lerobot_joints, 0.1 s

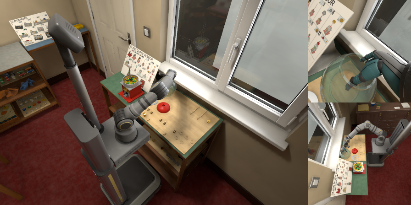R joints 23 56 51 79 -31 27 9, 614 178 961, -11 29 -95, 94 35 0, 51, tips 13 -3 105, 13 85 105, 5 37 62. Torso joints 587. Base. Camera -232 -569 1920, 46 49 -74, 73 -68 0
{"j1.pos": 23.4, "j2.pos": 55.6, "j3.pos": 51.1, "j4.pos": 78.8, "j5.pos": -30.6, "j6.pos": 27.2, "j7.pos": 8.6, "grip.pos": 63, "thumb_x.pos": 13.1, "thumb_y.pos": -2.8, "thumb_z.pos": 105.0, "index_x.pos": 13.3, "index_y.pos": 85.2, "index_z.pos": 105.1, "middle_x.pos": 5.0, "middle_y.pos": 36.5, "middle_z.pos": 62.4, "t1.pos": 586.7, "forward.pos": 0.0, "left.pos": 0.0, "turn_left.pos": 0.0}

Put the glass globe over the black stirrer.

{"j1.pos": 23.5, "j2.pos": 55.4, "j3.pos": 51.3, "j4.pos": 78.8, "j5.pos": -30.6, "j6.pos": 27.4, "j7.pos": 8.6, "grip.pos": 100, "thumb_x.pos": 14.0, "thumb_y.pos": -34.7, "thumb_z.pos": 89.1, "index_x.pos": 15.8, "index_y.pos": 117.1, "index_z.pos": 84.1, "middle_x.pos": 5.0, "middle_y.pos": 36.6, "middle_z.pos": 62.5, "t1.pos": 586.9, "forward.pos": 0.0, "left.pos": 0.0, "turn_left.pos": 0.0}
